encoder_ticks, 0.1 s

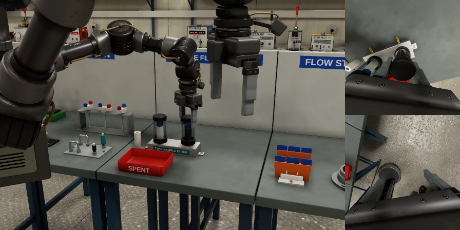R joints -22 147 29 91 -83 51 120, 466 -427 400, 0 0 -100, 0 -100 0, 110. L joints 106 13 -120 61 -73 26 156, 651 209 125, 0 -1 -100, 30 -95 1, 53. Torso joints 755. Base. Camera 126 -1021 591, 33 89 -31, 93 -36 -2
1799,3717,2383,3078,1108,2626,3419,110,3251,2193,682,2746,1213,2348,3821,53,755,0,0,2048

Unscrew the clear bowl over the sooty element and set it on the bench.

1800,3716,2384,3080,1108,2626,3419,110,3266,2193,685,2748,1200,2356,3816,41,755,0,0,2048
